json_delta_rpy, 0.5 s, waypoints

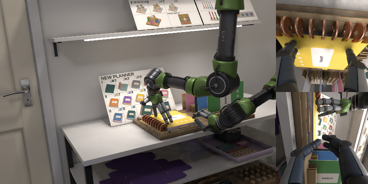R 336 196 856, 99 16 2, -4 14 99, 3, tips 0 -11 144, 12 9 146, -12 9 146. L 489 299 846, -3 -26 -96, 100 -6 -1, 126, tips 0 75 146, 12 -74 147, -12 -74 146. Base. Camera -796 1016 1295, 89 -41 -21, -43 -90 -8

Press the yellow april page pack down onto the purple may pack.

{"right": {"position": {"x": -4.6, "y": -13.8, "z": 80.9}, "rotation": {"roll": -9.7, "pitch": -15.0, "yaw": 13.9}, "grip": 0.05, "thumb": {"thumb_x": 0.0, "thumb_y": -1.9, "thumb_z": 1.0}, "index": {"index_x": 0.0, "index_y": 3.0, "index_z": 0.0}, "middle": {"middle_x": 0.0, "middle_y": 2.0, "middle_z": 0.0}}, "left": {"position": {"x": -1.0, "y": -49.2, "z": 4.9}, "rotation": {"roll": -0.1, "pitch": 0.6, "yaw": -7.8}, "thumb": {"thumb_x": 0.0, "thumb_y": 0.5, "thumb_z": 0.3}, "index": {"index_x": 0.0, "index_y": 0.7, "index_z": -0.7}, "middle": {"middle_x": 0.0, "middle_y": 0.7, "middle_z": 0.0}}, "base": {"forward": -0.1, "left": -0.1, "turn_left": 0.0}}
